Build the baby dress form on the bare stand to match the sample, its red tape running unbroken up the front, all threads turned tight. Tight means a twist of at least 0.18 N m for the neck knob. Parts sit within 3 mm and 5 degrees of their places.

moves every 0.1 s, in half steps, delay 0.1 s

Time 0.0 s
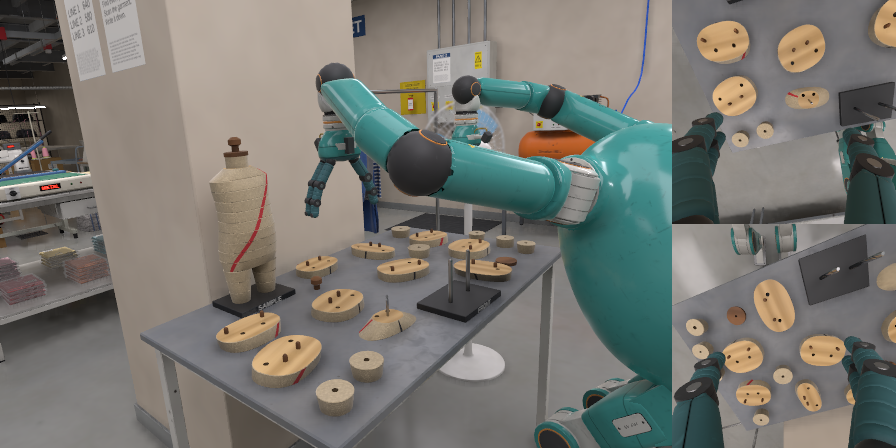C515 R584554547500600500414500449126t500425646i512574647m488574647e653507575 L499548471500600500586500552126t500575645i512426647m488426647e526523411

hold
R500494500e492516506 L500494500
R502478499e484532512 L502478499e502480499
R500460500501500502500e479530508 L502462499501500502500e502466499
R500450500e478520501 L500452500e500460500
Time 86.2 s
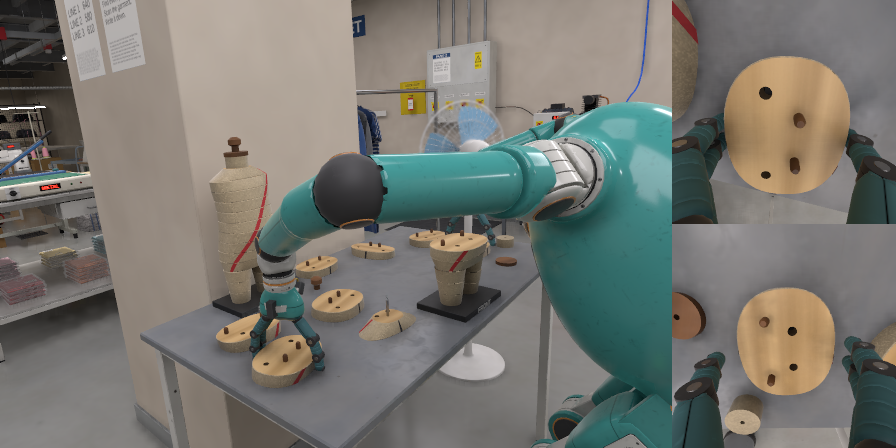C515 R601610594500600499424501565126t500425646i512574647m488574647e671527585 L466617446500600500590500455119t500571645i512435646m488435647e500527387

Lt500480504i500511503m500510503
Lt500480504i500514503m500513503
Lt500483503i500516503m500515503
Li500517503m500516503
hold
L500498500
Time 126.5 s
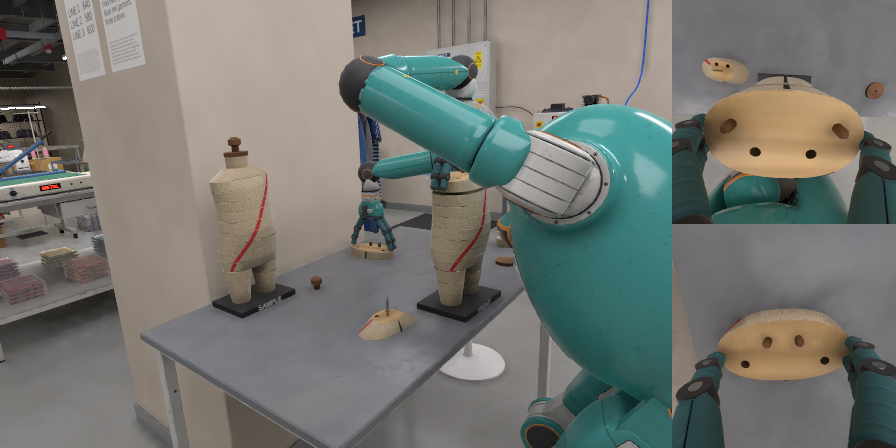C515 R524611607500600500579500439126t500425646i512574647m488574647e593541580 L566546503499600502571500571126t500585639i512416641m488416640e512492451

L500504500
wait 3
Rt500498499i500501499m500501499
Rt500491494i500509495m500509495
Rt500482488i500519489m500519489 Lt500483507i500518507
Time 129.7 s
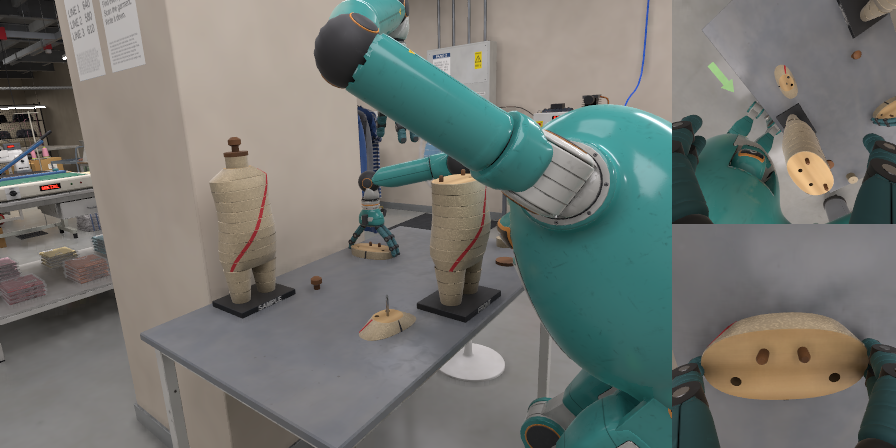C515 R524618607501600500579499439126t500412637i512586639m488587638e591545579 L523516475500600501477499597126t500591635i512410636m488410636e503483406

R517418456500522500500e542450527 L408456439500436500500
R524404435500534500500e552440528 L425466451500448500500
R532402417498542500500 L449476466498466502500e511492476
R533406409498546498500 L472488483498482502500e512488486
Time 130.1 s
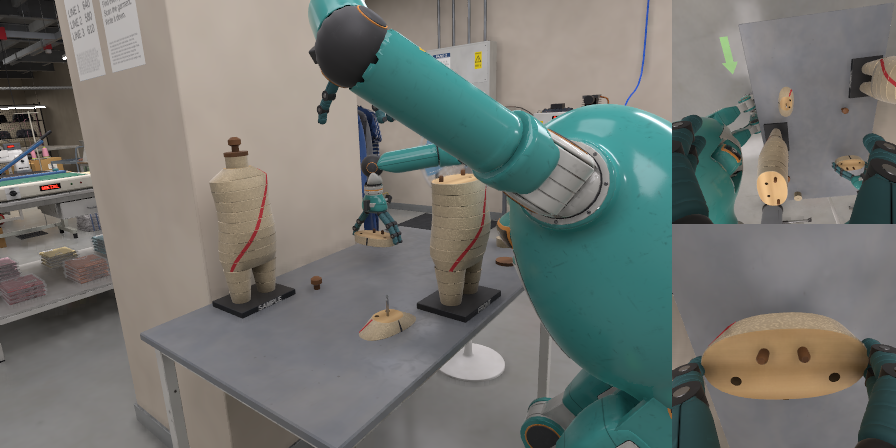C515 R526605601500600501572500430126t500412637i512586639m488587638e600536584 L505508463501600501439500579126t500591635i512410636m488410636e504484395

R535408407498548498500 L489494493
R534408403498548498500
R536408403498548500500
R536408403498548500500
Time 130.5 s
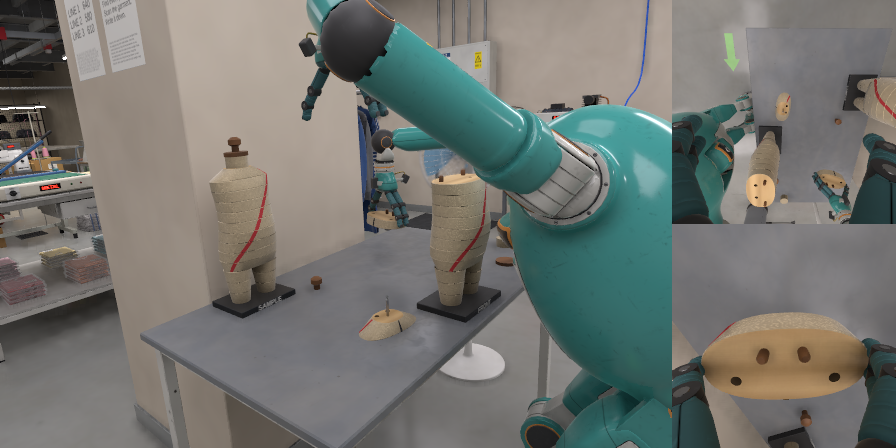C515 R534583579500600500541500409126t500412637i512586639m488587638e608526587 L500505459500600500430500571126t500591635i512410636m488410636e506482393

R536410403498548498500e503456496
R534410403498550498500e497452490
R534410401498550498500i500492504e488452487
R536410401498548498500e480456484 L500502500
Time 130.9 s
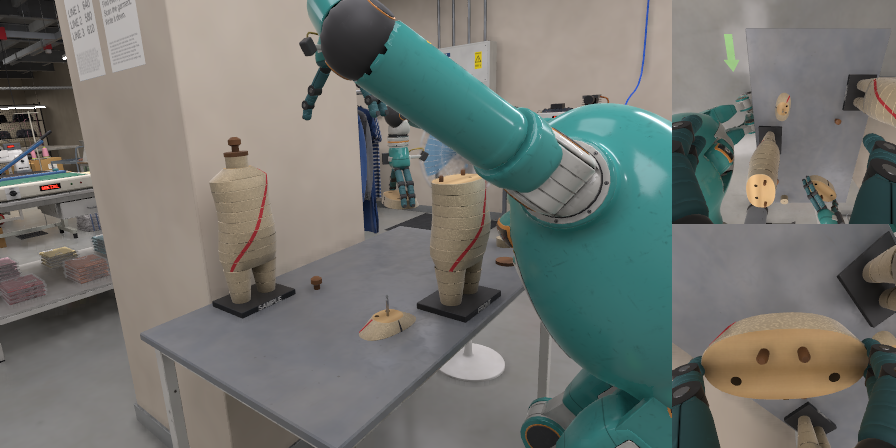C515 R542564559500600501506501400126t500412637i512586639m488587638e611517586 L500505459500600500430500571126t500591635i512410636m488410636e506482393

R536410401498548498500e475454481
R538412401498548498500e475446477
R542420396498548498500e472442471
R545428392498546500500e470440465
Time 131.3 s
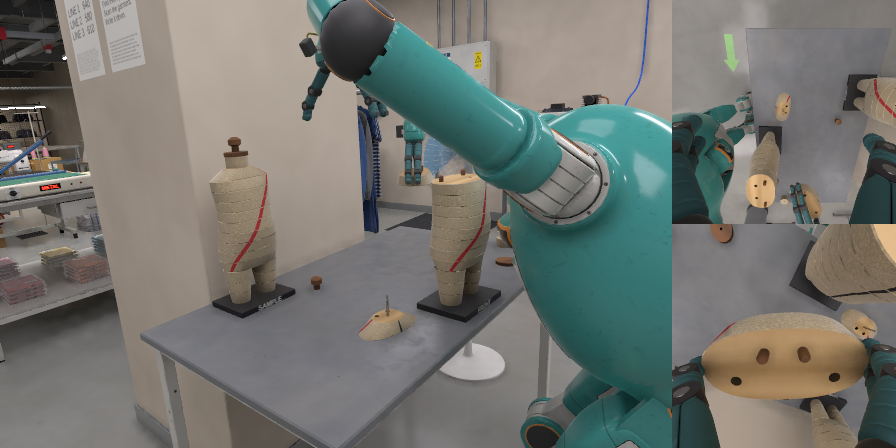C515 R550545538500600500471500404126t500412637i512586639m488587638e606506582 L500505459500600500430500571126t500591635i512410636m488410636e506482393

R551442387498546498500e469442463
R553462389498542498500e469444460
R552486395498538498500e469450458
R540506418498528498500
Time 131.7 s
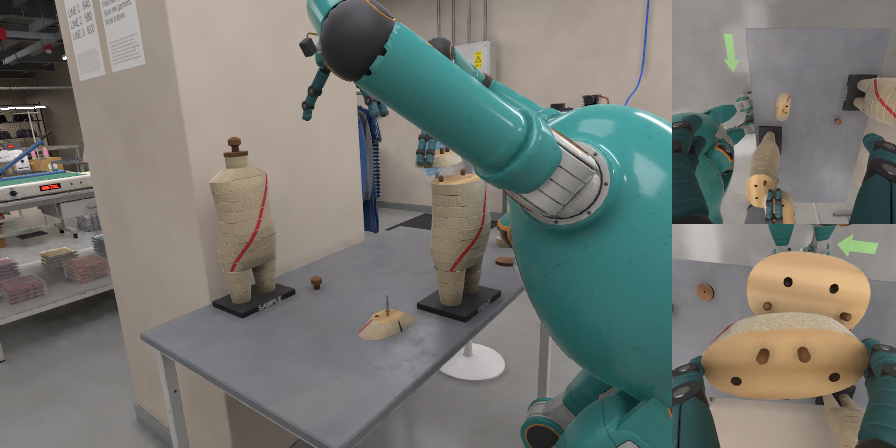C515 R560533515500600500441501419126t500412637i512586639m488587638e600494575 L500505459500600500430500571126t500591635i512410636m488410636e506482393

R522520451498516498500
R509520479
R503510494498502500500
hold
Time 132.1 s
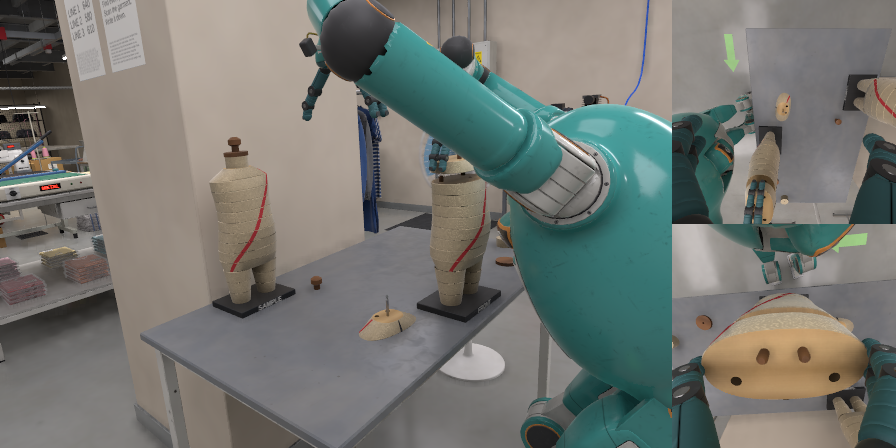C515 R566536503501600500430501428126t500412637i512586639m488587638e596490570 L500505459500600500430500571126t500591635i512410636m488410636e506482393

R500500498
hold
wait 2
R500500500
R502504498t500516508i500493503m500485507
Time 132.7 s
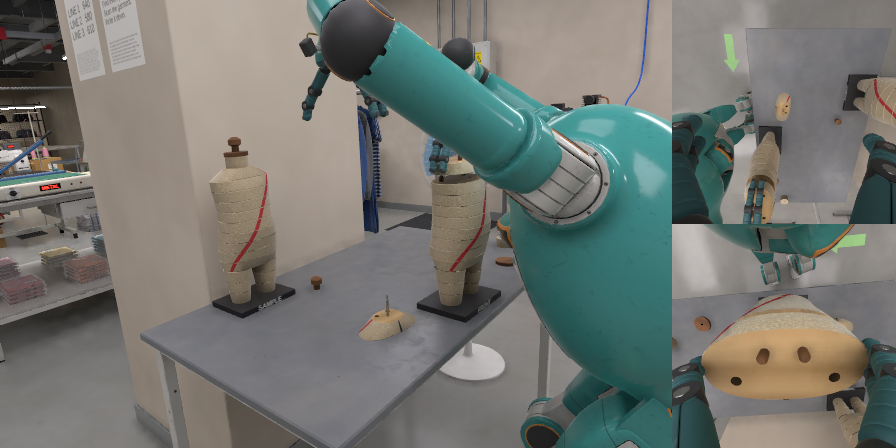C515 R566537503501600500430500429126t500412637i512586639m488587638e596490570 L500505459500600500430500571126t500591635i512410636m488410636e506482393

R502512498
R500518500
R500520502
R500518500
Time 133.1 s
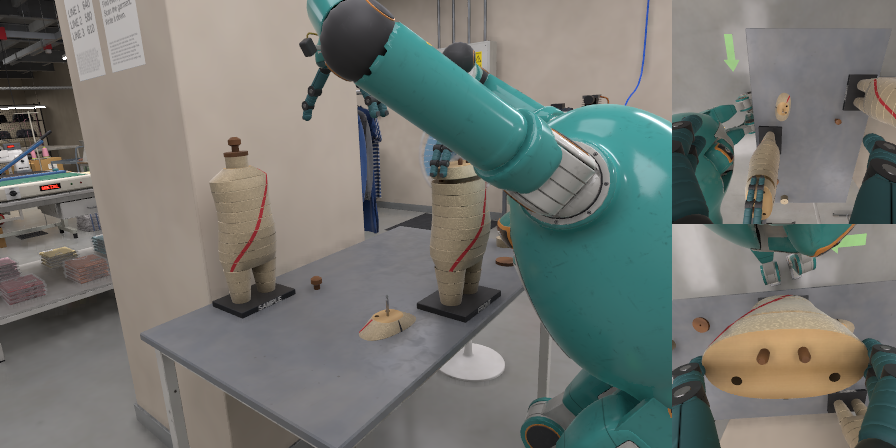C515 R566540503501600500430500429126t500413638i512586638m488588638e596491571 L500505459500600500430500571126t500591635i512410636m488410636e506482393

R500512500
hold
hold
hold
R500502500500500500500
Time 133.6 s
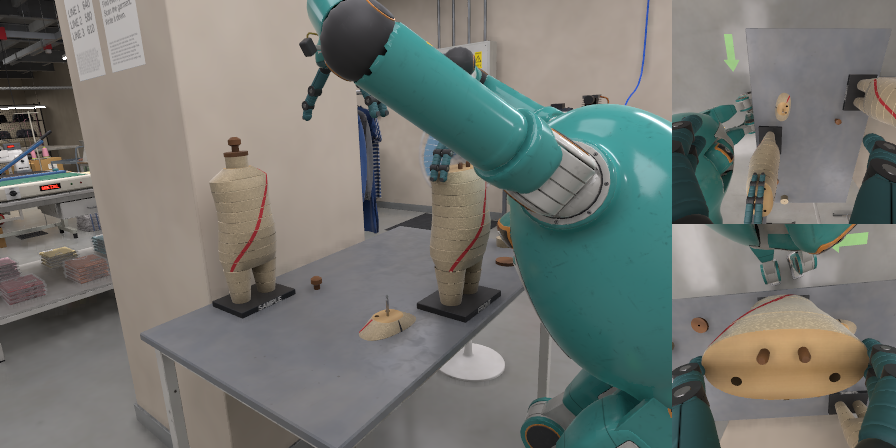C515 R566542503501600500430501429126t500412637i512586638m488588638e595492571 L500505459500600500430500571126t500591635i512410636m488410636e506482393

hold
hold
R500500500t500508504i500497502m500492504 Lt500492506i500509507m500507506
R500498502t500501500i500500501m500500501 Lt500489508i500513509m500511508
Rt500498499i500502499m500501499 Lt500488508i500514509m500512508
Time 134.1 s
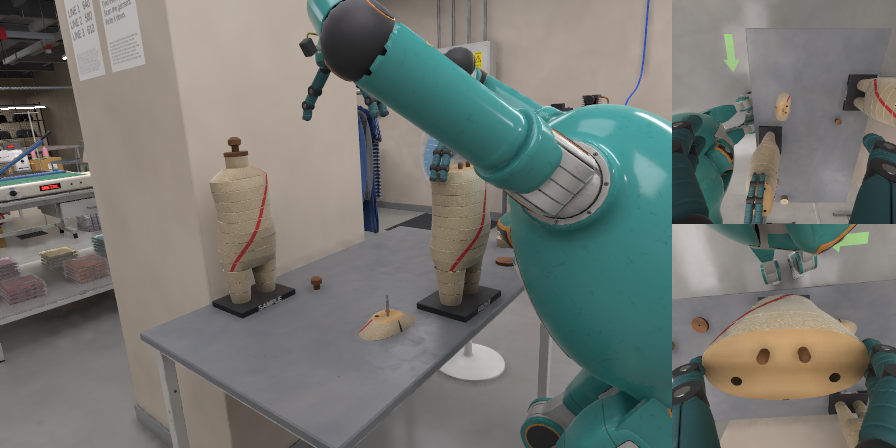C515 R566541503501600500430501429126t500412637i512586638m488588638e595492571 L500505459500600500430500571126t500590636i512411637m488411637e506482393

Rt500497498i500502498m500502498 Lt500488507i500516506m500514507
Rt500496497i500503497m500503497 Lt500489504i500515503m500513504
R500496500t500496497i500504497m500504497 Lt500491502i500512501m500511502
R502482504i500503498m500504497 Lt500494501i500511500m500512501
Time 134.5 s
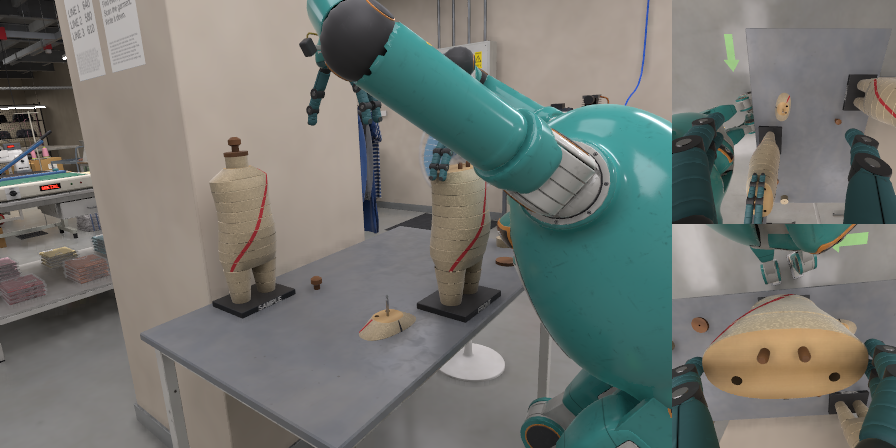C515 R566541503501600500430501429126t500409635i512589637m488590636e595492571 L500505459500600500430500571126t500575645i512430647m488426646e506482393

R505468511t500498498 Lt500497500i500511499m500512500
R521460540500502500500i500502499m500501499 Lt500495500i500510500m500512500
R537460574500506500500e585502536 Lt500490500i500504500m500510500
R553472600500506500500e615518546 Lt500490500i500503500m500505500
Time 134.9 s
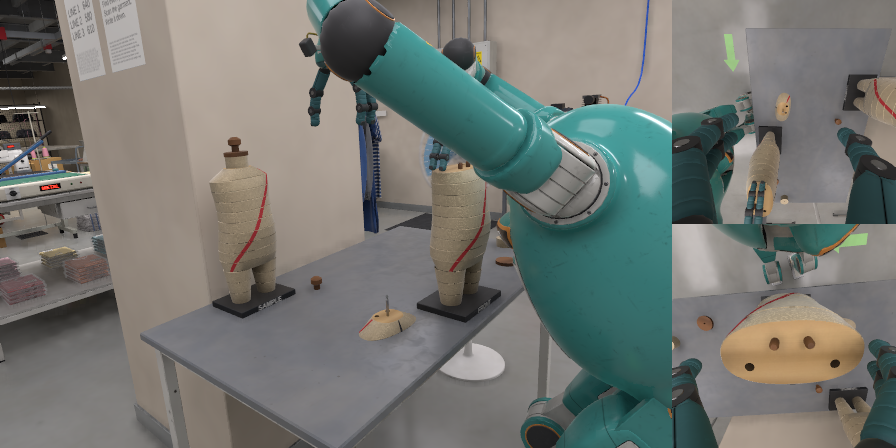C515 R568535507501600500430501429126t500406633i512592635m488594634e600491573 L500505459500600500430500571109t500568646i512444647m488441647e506482393

R560488611502506500500e628532545 Lt500490500m500503500
R565504615502506498500e639542535 Lt500498500i500501500
R564514613502506498500e646542520 Lt500497500i500506500m500507500
R564530609 Lt500497499i500501500m500501500
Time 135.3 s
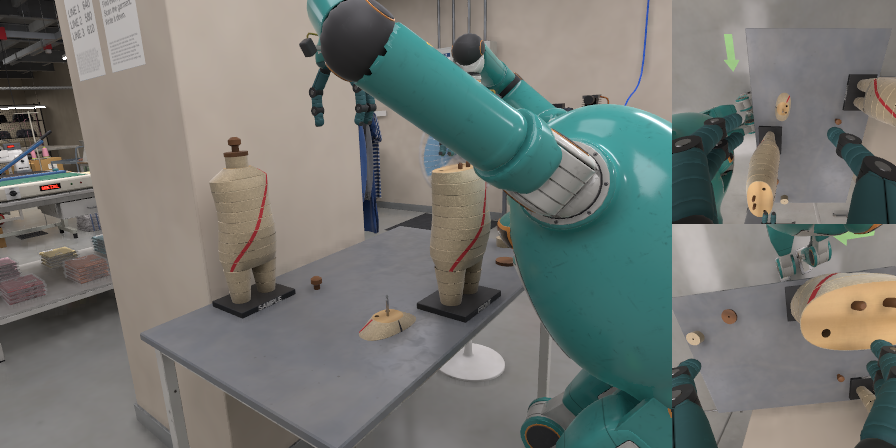C515 R580532529501600500426500432126t500406632i512593634m488593634e628497582 L500505459500600500430500571094t500557646i512447647m488447647e506482393

R565546605502502500500 Lt500498500i500502500m500501500
R564560597 Lt500498500i500498500m500497500
R564570591500498500500 Lt500499500
R561578585
